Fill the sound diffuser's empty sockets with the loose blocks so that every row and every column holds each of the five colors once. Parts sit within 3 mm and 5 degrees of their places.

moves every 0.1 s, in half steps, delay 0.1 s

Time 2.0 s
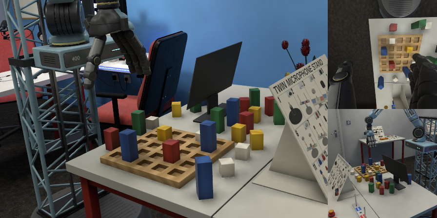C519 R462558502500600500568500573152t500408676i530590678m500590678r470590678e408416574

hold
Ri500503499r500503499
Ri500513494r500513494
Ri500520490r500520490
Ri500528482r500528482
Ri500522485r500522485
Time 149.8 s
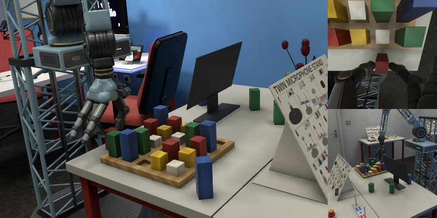C519 R448611534500600500434500425034t500469675i530625657m500527678r470625657e438430563

R500480500t500507498i500497502m500488496r500497502
R502458499t500514495i500493506m500475490r500493506
R506430492t500521492i500493506m500464483r500493506
R512412484498500501500i500492506m500467485r500492506
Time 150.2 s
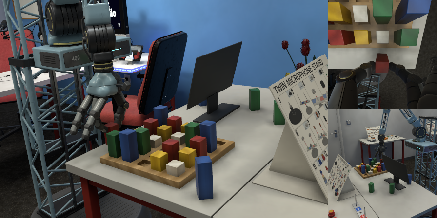C519 R449605533500600500434500425030t500471675i530621660m500525678r470620660e437427567

R524406468496498501500t500522492i500492506m500466485r500492506
R534410454496498501500i500492506r500492506
R545420440496498499500i500492505r500492505
R550434430494498500500i500492505r500492505
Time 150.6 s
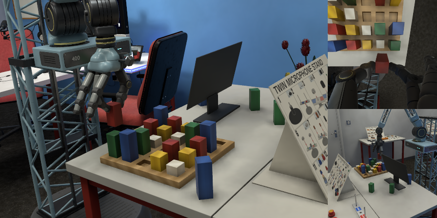C519 R454585525500600497434498425029t500472675i530611667m500524677r470611667e433417582

R556452422492496500500i500492505r500492505
R562472416490496501500i500492505r500492505
R562502414489498499500i500492504r500492504
R559530419491498499500
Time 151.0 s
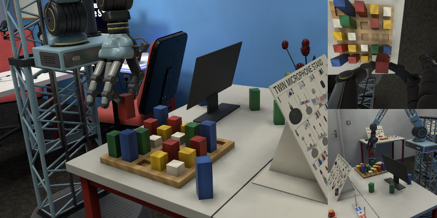C519 R467576509500600491436493424029t500472675i530602673m500524677r470602673e437417584

R549560433491498499500i500495502r500495502
R537582451493498498500
R521592473496498499500
R508588485496498499500
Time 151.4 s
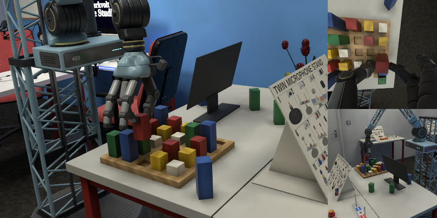C519 R477590496500599487437490423029t500472675i530596675m500524677r470596675e448428572

R503568495
R500544500
R499520502
R499506502
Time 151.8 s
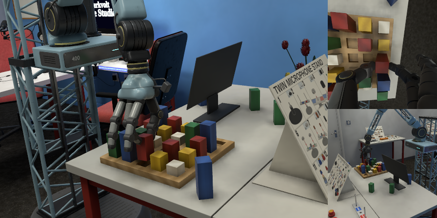C519 R478603494501599486437489423029t500472675i530596676m500524677r470596676e453437564

R498500501
hold
R498502501
R494504502
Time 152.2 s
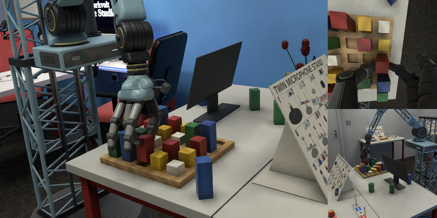C519 R477603494501599485437489423029t500472675i530596676m500524677r470596676e454437564

R492508500499502502500
R494510500
R498510501
R499506502
